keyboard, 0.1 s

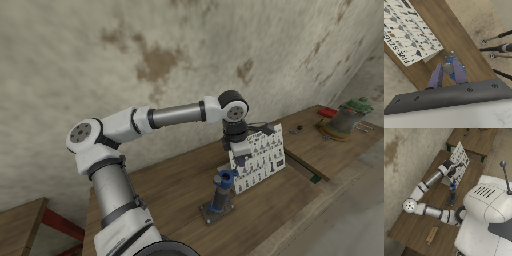R 170 366 289, 31 95 1, 3 0 -100, 26. Base. Camera 736, 0 61 79, 100 0 0

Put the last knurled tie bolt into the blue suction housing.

> f8 x26
